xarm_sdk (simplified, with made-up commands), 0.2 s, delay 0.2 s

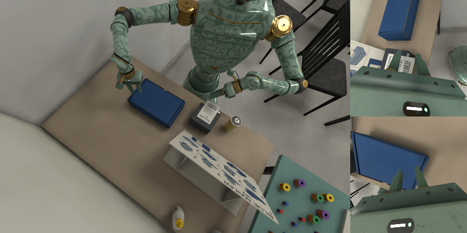R 492 -421 161, 13 16 -98, 13 -98 -14, 32. L 420 -14 139, 20 -75 -63, -77 28 -58, 37. Base. Camera 874 -193 897, -36 0 -93, -17 98 7
right.set_servo_cartesian([491.7, -421.3, 161.4, -171.9, -8.6, 6.4])
right.set_gripper_position(248)
left.set_servo_cartesian([420.4, -13.9, 139.3, -137.4, -31.2, -135.3])
left.set_gripper_position(283)
base.move(0.0, 0.0, 0.0)

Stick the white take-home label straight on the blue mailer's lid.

right.set_servo_cartesian([467.6, -444.8, 165.5, -178.6, -0.9, -18.2])
right.set_gripper_position(279)
left.set_servo_cartesian([414.0, 27.9, 114.7, -112.6, -13.7, -141.7])
left.set_gripper_position(244)
base.move(0.1, 0.0, 0.0)
